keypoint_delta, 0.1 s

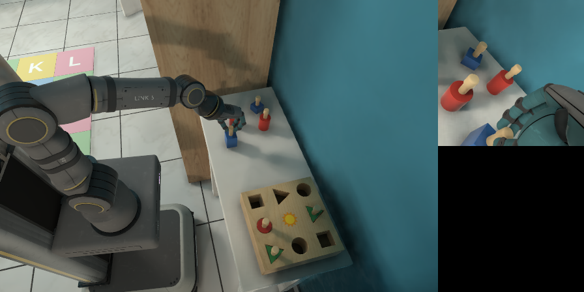R 17 643 484, -1 100 0, 97 1 23, 8, tips 13 29 104, 20 49 105, 5 51 105. Base. Camera 725, -2 84 55, 100 3 0

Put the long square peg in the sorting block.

R506481479507500502492500499t501510497i499496498m500495498 B500500500
